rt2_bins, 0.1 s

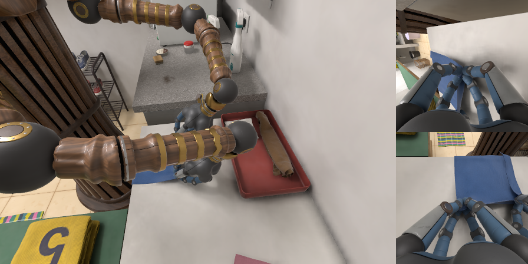R 637 -169 856, -64 -12 -76, 27 89 -37, 0, tips 0 -7 181, 11 1 183, -2 12 182, -12 3 180. L 569 -5 847, -59 -19 -79, 24 89 -39, 5, tips 0 14 174, 12 -1 174, -2 -11 174, -10 3 173. Base. Camera 834 -444 1419, -26 62 -74, 94 33 -5

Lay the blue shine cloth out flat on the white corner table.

0 133 130 128 128 128 128 255 128 128 128 128 128 128 128 128 128 128 128 128 132 130 128 128 128 128 255 128 128 128 128 128 128 128 128 128 128 128 128 128 128 128
